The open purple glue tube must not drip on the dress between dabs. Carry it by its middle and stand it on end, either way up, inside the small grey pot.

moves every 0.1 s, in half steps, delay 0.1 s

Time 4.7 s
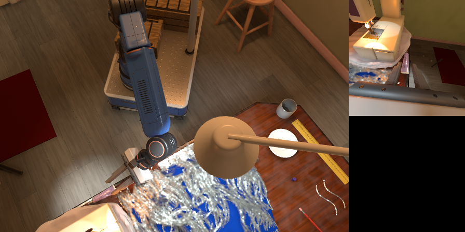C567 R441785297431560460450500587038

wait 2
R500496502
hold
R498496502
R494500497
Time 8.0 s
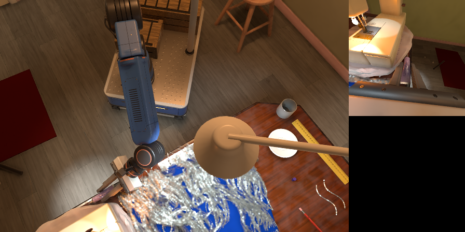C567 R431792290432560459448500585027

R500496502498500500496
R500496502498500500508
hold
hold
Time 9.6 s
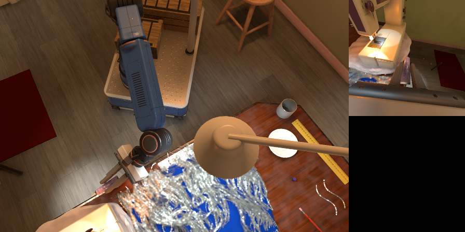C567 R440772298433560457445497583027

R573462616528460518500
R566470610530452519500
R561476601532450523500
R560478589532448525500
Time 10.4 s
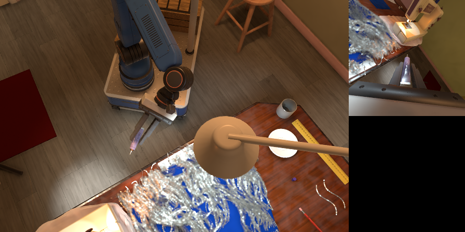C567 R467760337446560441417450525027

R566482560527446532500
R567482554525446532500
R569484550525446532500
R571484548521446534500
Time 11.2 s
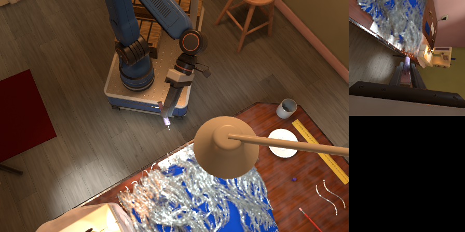C567 R495754358467562429460422451026

R581484535515446537500
R585486532513446537500
R587486532511446537500
R591488530509444537500
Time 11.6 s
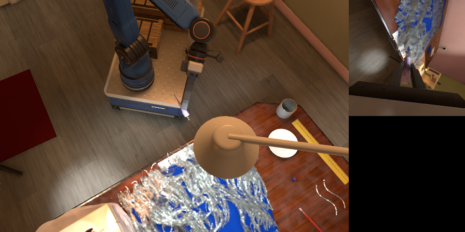C567 R512752365479563425504424435026

R593490528507444537500
R597492525507446537500
R599494525505446538500
R602494523503444538500
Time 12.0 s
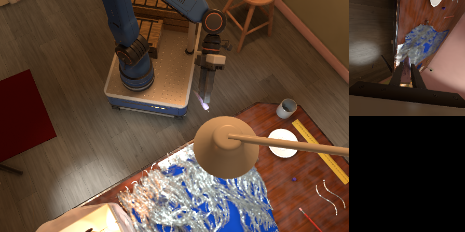C567 R531750371491563423548435441026

R603494525501444538500
R607498525499446538500
R607498525499446538500
R608502522497444538500
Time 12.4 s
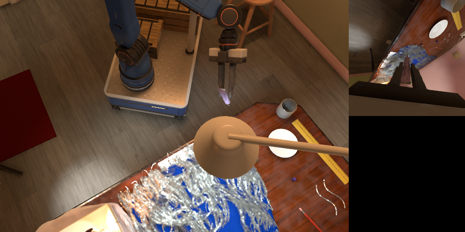C567 R552749375503564423583455466026

R613502524495444537500
R625506525493446537500
R635510528493448535500
R639512532495456529500
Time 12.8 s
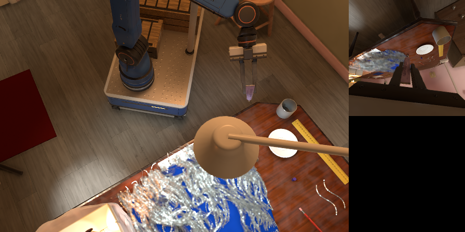C567 R580751381516564425598484508026

R635512532494464521500
R625512529495476514500
R609510524497486508500
R582506521
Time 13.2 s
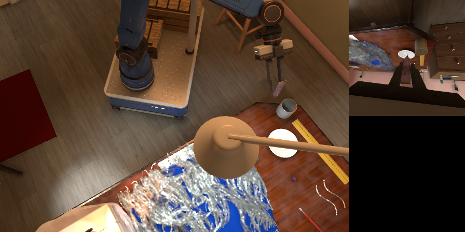C567 R607754386522565428596500529026

R556504515
R531500509500498498500
R514496505
hold
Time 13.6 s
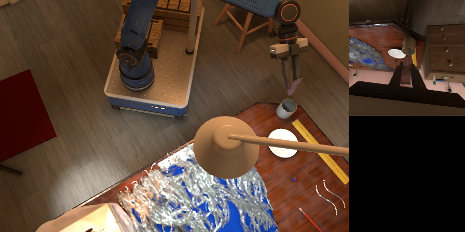C567 R618756388523565428595500531026

R500496502
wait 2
R498496502
hold
R496496502
hold
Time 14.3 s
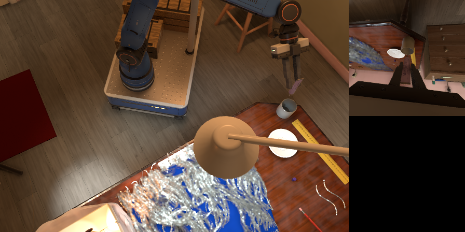C567 R618756388524565428595500531026

hold
hold
R500502496
R501512488
R502532480498500500500
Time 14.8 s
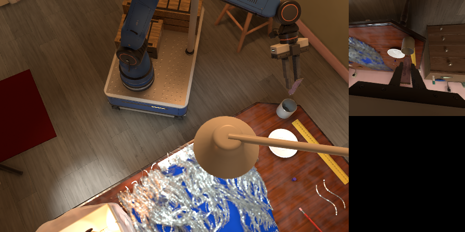C567 R618756388524565428595500531026

R502548476
R501556484
R497554494
R498542502
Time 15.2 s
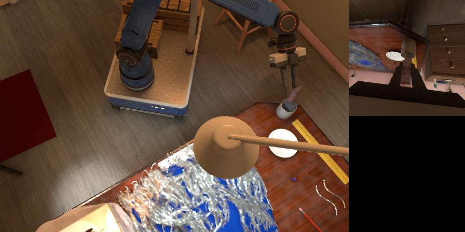C567 R619766384524565427595500531026

R498530502
R498516502
R498506502
R498500502
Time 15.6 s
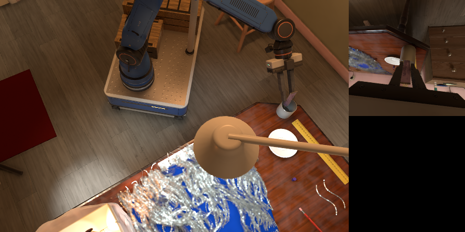C567 R619773383524564427595500531026

R498496502
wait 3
R498496502500500500510
R498496502500500500503
hold
hold
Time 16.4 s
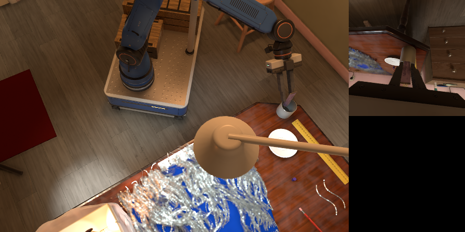C567 R618774384524565427595500531026

hold
hold
hold
R498496502498500500523
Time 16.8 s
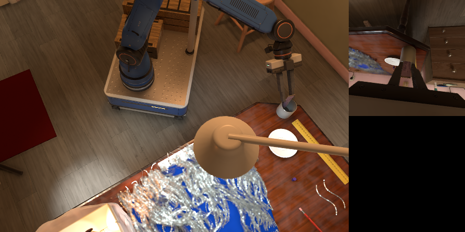C567 R618774384524565427595500531030

hold
hold
hold
hold
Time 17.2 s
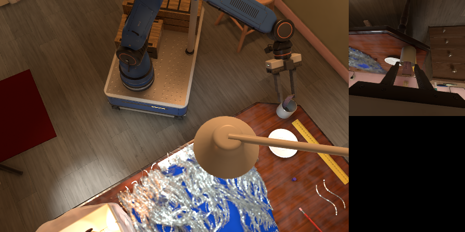C567 R618774384524564427595501531053

hold
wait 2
R498490504
R497484510
R492468523
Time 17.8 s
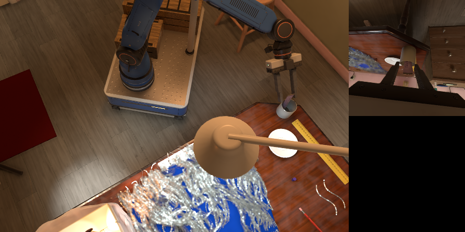C567 R618773384524564427595501531053

R487450539
R483432552
R481424558
R481428554
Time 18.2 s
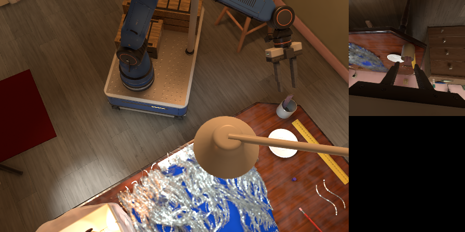C567 R615761393524564427595501531053

R484438548
R489456533
R494472521
R495486509
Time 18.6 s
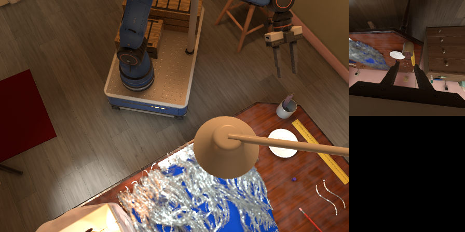C567 R613752400524564427595501531053

hold
hold
R500496502
hold
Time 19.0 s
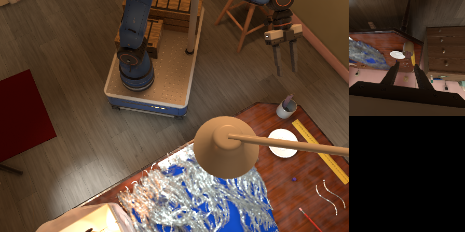C567 R613752401524564427595501531053

hold
hold
hold
hold
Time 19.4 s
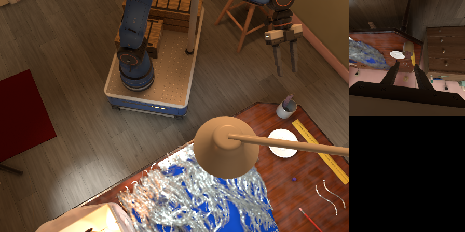C567 R613752401524564427595501531053

hold
hold
hold
hold
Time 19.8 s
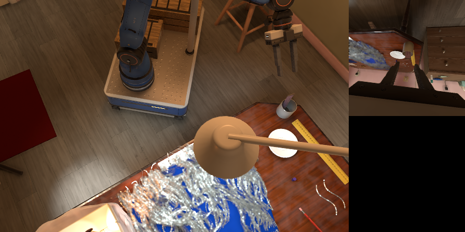C567 R613752401524564427595501531053

done
